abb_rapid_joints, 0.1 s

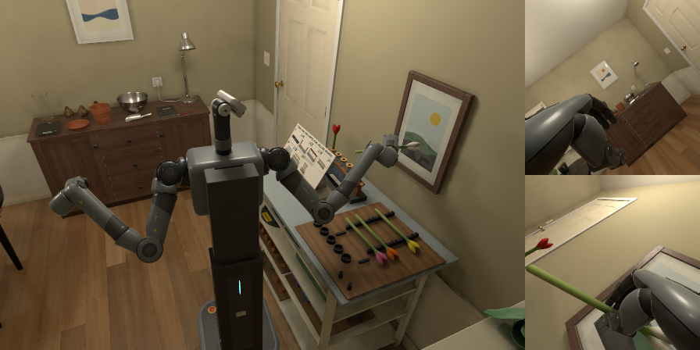R joints -34 30 92 110 79 -57 -38, 109 -794 374, 45 -58 -68, 66 -29 69, 8, tips 16 34 123, 25 59 125, 6 59 124, -13 42 57. L joints -41 19 82 128 108 -74 -39, 214 580 294, 58 -1 -82, -82 1 -58, 45, tips 17 -16 123, 26 -77 124, 6 -77 124, -13 -41 67. Torso joints 733. Base. Camera -1116 154 1186, 80 -21 -56, -25 -97 0
T_ROB_R: MoveAbsJ [-34.2,29.8,92.5,110.4,79.3,-57.5,-37.5], vmax, fine, tool0;
T_ROB_R: g_MoveTo 8.0;
T_ROB_R: Set_thumb [16.4,34.2,122.9];
T_ROB_R: Set_index [24.6,58.8,124.9];
T_ROB_R: Set_middle [5.6,58.5,124.3];
T_ROB_R: Set_ring [-13.5,42.1,56.7];
T_ROB_L: MoveAbsJ [-40.5,18.6,82.1,128.4,107.8,-73.8,-39.2], vmax, fine, tool0;
T_ROB_L: g_MoveTo 45.1;
T_ROB_L: Set_thumb [16.8,-15.7,123.5];
T_ROB_L: Set_index [26.3,-77.2,124.4];
T_ROB_L: Set_middle [5.6,-77.3,123.9];
T_ROB_L: Set_ring [-13.1,-40.7,66.5];
Set_torso [733.0];
Set_base [0.0,0.0,0.0];

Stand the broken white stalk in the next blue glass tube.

T_ROB_R: MoveAbsJ [-31.9,30.1,91.6,109.8,85.5,-57.7,-49.1], vmax, fine, tool0;
T_ROB_R: g_MoveTo 0.0;
T_ROB_R: Set_thumb [18.7,46.5,118.4];
T_ROB_R: Set_index [23.6,50.2,121.9];
T_ROB_R: Set_middle [5.6,53.6,121.7];
T_ROB_R: Set_ring [-13.3,41.3,57.2];
T_ROB_L: Set_thumb [17.1,-15.5,123.5];
T_ROB_L: Set_index [26.4,-76.8,124.3];
T_ROB_L: Set_middle [5.6,-76.6,123.8];
T_ROB_L: Set_ring [-13.3,-40.7,66.6];
